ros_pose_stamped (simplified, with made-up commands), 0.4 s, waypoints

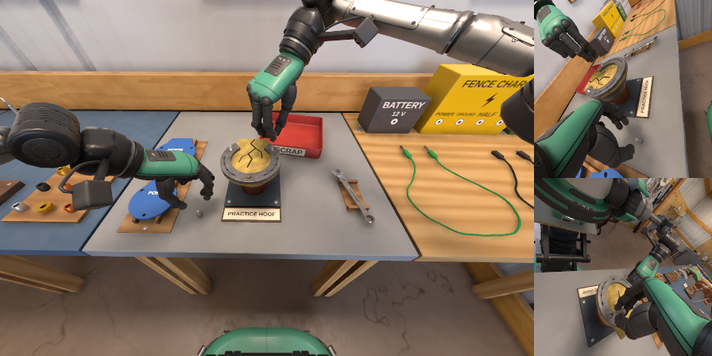R 509 -13 161, -1 2 -100, -65 76 2, 3, tips 14 36 123, 24 54 125, 6 54 125, -10 43 56, -22 42 51. L 411 157 61, 0 0 -100, -61 79 0, 34, tips 15 -22 124, 24 -71 125, 7 -71 125, -10 -40 66, -22 -39 60. Base. Head 0 34. Camera 184 0 371, 68 0 -73, 0 -100 0
right_pose: {position: {x: 0.5091, y: -0.0133, z: 0.1608}, orientation: {x: -0.348, y: 0.937, z: 0.012, w: 0.001}}
right_gripper: {position: 0.0031}
right_thumb: {thumb_x: 0.0143, thumb_y: 0.0358, thumb_z: 0.1233}
right_index: {index_x: 0.0235, index_y: 0.0542, index_z: 0.1249}
right_middle: {middle_x: 0.0056, middle_y: 0.0535, middle_z: 0.1252}
right_ring: {ring_x: -0.0103, ring_y: 0.0431, ring_z: 0.0559}
right_little: {little_x: -0.0223, little_y: 0.0423, little_z: 0.0509}
left_pose: {position: {x: 0.4113, y: 0.1568, z: 0.0610}, orientation: {x: 0.322, y: -0.947, z: 0.002, w: 0.001}}
left_gripper: {position: 0.0338}
left_thumb: {thumb_x: 0.0147, thumb_y: -0.0223, thumb_z: 0.1241}
left_index: {index_x: 0.0240, index_y: -0.0715, index_z: 0.1252}
left_middle: {middle_x: 0.0068, middle_y: -0.0709, middle_z: 0.1249}
left_ring: {ring_x: -0.0101, ring_y: -0.0398, ring_z: 0.0661}
left_little: {little_x: -0.0216, little_y: -0.0388, little_z: 0.0596}
base: {forward: 0.0000, left: 0.0000, turn_left: 0.000}
head: {pan: -0.001, tilt: 0.600}

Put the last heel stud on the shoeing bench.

right_pose: {position: {x: 0.5034, y: -0.0228, z: 0.1615}, orientation: {x: -0.291, y: 0.957, z: 0.012, w: 0.001}}
right_gripper: {position: 0.0000}
right_thumb: {thumb_x: 0.0161, thumb_y: 0.0498, thumb_z: 0.1183}
right_index: {index_x: 0.0216, index_y: 0.0466, index_z: 0.1219}
right_middle: {middle_x: 0.0054, middle_y: 0.0449, middle_z: 0.1205}
right_ring: {ring_x: -0.0106, ring_y: 0.0426, ring_z: 0.0555}
right_little: {little_x: -0.0219, little_y: 0.0423, little_z: 0.0510}
left_pose: {position: {x: 0.4111, y: 0.1566, z: 0.0614}, orientation: {x: 0.322, y: -0.947, z: 0.002, w: 0.000}}
left_thumb: {thumb_x: 0.0145, thumb_y: -0.0221, thumb_z: 0.1240}
left_index: {index_x: 0.0237, index_y: -0.0719, index_z: 0.1250}
left_ring: {ring_x: -0.0101, ring_y: -0.0399, ring_z: 0.0661}
left_little: {little_x: -0.0213, little_y: -0.0388, little_z: 0.0596}
base: {forward: 0.0001, left: -0.0001, turn_left: 0.000}
